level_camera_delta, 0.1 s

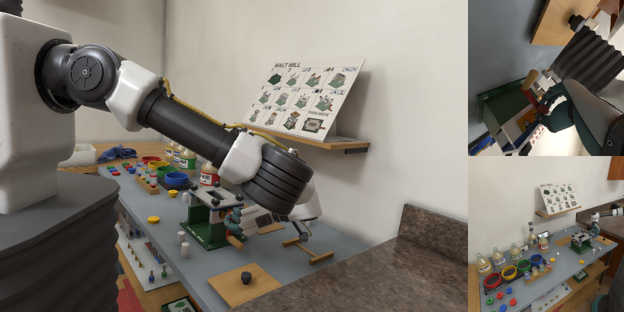R 28 362 801, -62 15 77, -66 42 -62, 15, tips 16 30 124, 25 60 125, 7 60 125, -10 43 56, -22 41 51. Base. Camera 471, 2 22 98, 100 -8 0

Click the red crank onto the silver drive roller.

R496499505500500500485t501518494i497489496m499491496r500500500l500500500 B500500500
